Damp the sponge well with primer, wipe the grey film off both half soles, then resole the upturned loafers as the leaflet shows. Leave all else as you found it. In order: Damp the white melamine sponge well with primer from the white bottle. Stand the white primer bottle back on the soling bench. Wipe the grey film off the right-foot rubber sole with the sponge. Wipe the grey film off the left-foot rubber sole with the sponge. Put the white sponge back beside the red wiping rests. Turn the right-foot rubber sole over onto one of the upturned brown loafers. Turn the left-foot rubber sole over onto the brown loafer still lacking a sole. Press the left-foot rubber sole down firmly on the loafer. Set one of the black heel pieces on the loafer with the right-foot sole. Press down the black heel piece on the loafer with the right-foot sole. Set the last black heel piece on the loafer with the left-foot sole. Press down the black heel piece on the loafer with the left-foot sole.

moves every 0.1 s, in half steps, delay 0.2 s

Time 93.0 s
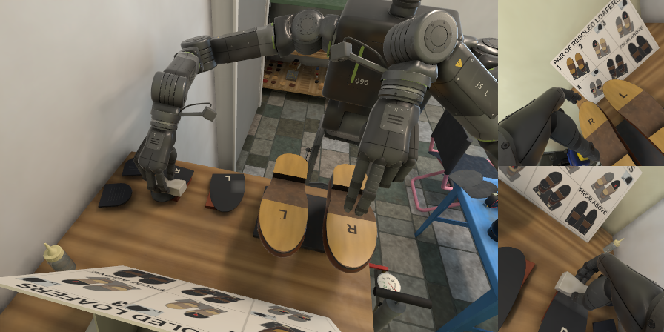C544 R451633370500600500468500405018t514528626i524561626m507560625r491541565l479539558e464595471 L547586334500600500535500594096t515512623i523394624m506394625r490460566l479461560e624578349

R510510496
R522504494
R529504493
R527502492
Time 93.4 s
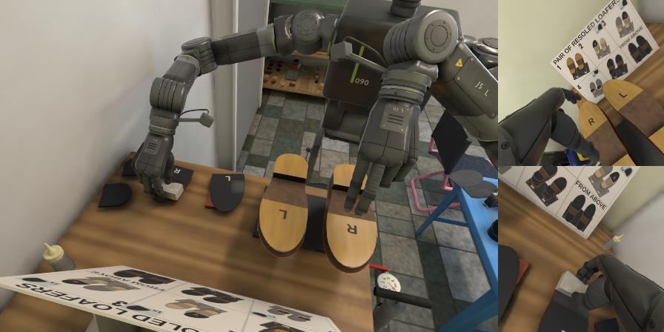C544 R453635369500600500466499406018t513528625i524561626m507560625r491541565l479539558e464596470 L547586334500600500535500594096t515512623i523394624m506394625r490460566l479461560e624578349

R501502501
R472502514
R456502520
R456502520e496484514
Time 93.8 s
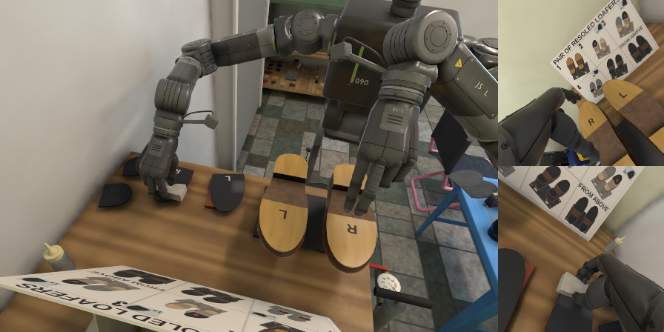C544 R451635369500600500467499406018t515528625i524562626m507560625r491541565l479539558e464596470 L548586334500600500535500594096t515512623i523394624m506394625r490460566l479461560e624578349

R490502509
R528502499
R550502490
R551502492
